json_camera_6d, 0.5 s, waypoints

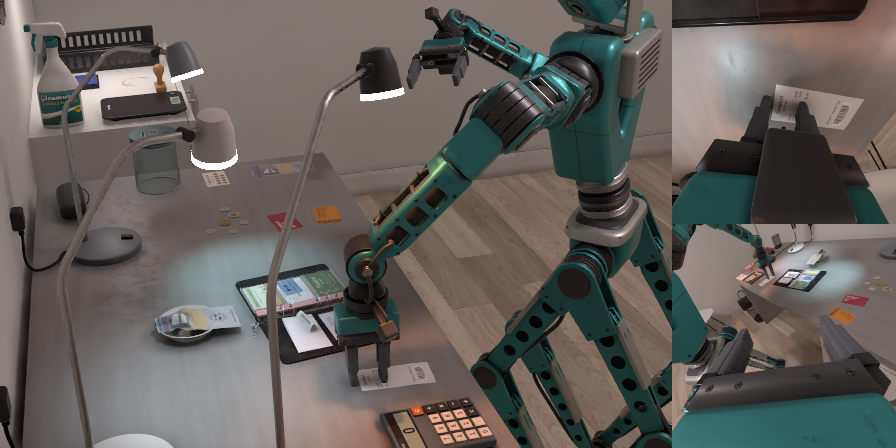R 214 -318 2118, -30 70 -65, -91 0 42, 94. L 51 240 1539, 4 90 44, 99 -10 13, 38. Camera 905, -3 -90 -44
{"right": {"position": [0.214, -0.318, 2.118], "rotation": [-0.292, -0.712, -0.638, -0.907, -0.004, 0.420], "gripper": 0.094}, "left": {"position": [0.051, 0.240, 1.539], "rotation": [-0.157, -0.431, 0.889, 0.987, -0.101, 0.125], "gripper": 0.038}}

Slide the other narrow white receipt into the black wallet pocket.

{"right": {"position": [0.214, -0.318, 2.119], "rotation": [-0.292, -0.713, -0.638, -0.907, -0.004, 0.420], "gripper": 0.094}, "left": {"position": [0.052, 0.246, 1.542], "rotation": [-0.157, -0.430, 0.889, 0.987, -0.100, 0.126], "gripper": 0.000}}
